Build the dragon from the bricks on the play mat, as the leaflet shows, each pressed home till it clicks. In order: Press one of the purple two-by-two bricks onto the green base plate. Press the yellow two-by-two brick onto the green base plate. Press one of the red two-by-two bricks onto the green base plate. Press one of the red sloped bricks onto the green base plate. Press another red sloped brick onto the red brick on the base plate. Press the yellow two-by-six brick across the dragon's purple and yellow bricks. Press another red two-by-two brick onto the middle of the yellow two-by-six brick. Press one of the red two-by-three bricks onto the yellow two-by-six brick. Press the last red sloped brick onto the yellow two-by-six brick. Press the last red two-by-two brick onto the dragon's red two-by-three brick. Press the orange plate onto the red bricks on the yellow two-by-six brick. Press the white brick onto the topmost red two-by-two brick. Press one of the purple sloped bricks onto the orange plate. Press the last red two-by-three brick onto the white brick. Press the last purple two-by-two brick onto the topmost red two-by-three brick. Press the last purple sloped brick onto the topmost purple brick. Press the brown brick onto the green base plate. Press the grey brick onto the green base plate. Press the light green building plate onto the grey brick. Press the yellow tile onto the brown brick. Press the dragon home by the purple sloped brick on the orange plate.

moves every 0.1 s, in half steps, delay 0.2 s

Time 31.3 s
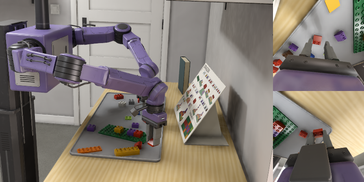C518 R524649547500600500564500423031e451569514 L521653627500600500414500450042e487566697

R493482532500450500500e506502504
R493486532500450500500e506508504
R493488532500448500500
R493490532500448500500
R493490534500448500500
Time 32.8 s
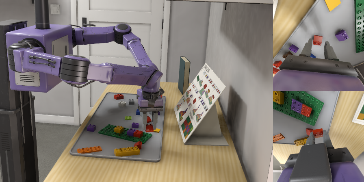C518 R520644567500600500598500521031e454571519 L521654628500600500413500451042e487566697

R493506534500448500500
R493510534500448500500
R493512532500448500500e507518513 Le500502500
R496514530500450500500e505522510
R496518528500450500500
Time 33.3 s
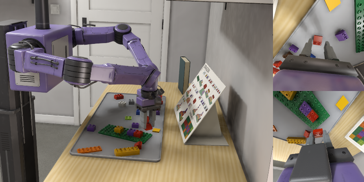C518 R519645574500600500583500555031e456572521 L521654628500600500413500451042e487567697

R496520524502450500500
R497520516500448500500
R497518510502450500500
R500514506500458498500
R500510504500468498500
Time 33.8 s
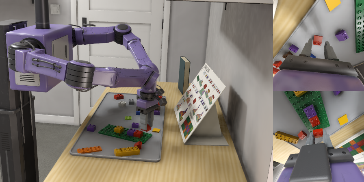C518 R518649579500600500558500581031e458576524 L521654628500600500413500451042e487567698

R500506502500480500500
R498502500500490500500
hold
R500500500
R500500500
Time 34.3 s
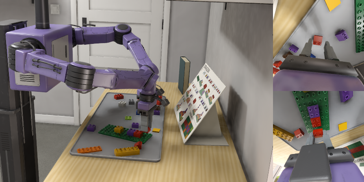C518 R518651579500600500542500591031e458578524 L521654628500600500413500451042e487567698

hold
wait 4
R498512498e500512500
R496524498e498520500
R496534498
R496534500
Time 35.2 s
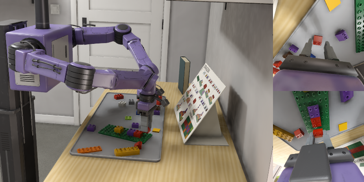C518 R518651579500600500542500591031e458578524 L521654628500600500413500451042e487567698

R498526502
R498518502
R500510502
R500506502
R500510500
